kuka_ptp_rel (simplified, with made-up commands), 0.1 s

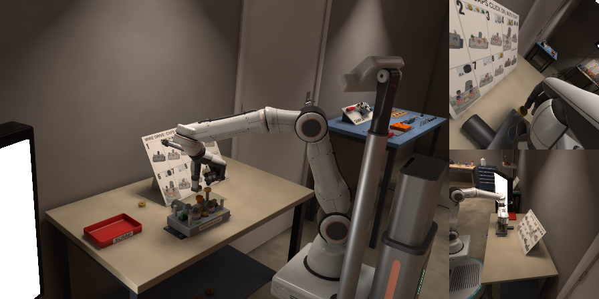R joints -26 14 94 -70 109 84, 562 90 111, -1 -3 -100, 5 -100 3, 21, tips 24 37 154, 24 96 156, 9 62 105, -14 55 92, -30 55 84. Torso joints 355. Base. Camera -326 1218 794, 55 -77 -34, -80 -60 6

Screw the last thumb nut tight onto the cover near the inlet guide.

PTP_REL {A1 -1.60, A2 0.81, A3 -1.19, A4 -0.12, A5 -0.83, A6 -2.24}
GRIP(20.8)
SET_little({little_x -0.2, little_y -0.3, little_z 1.2})
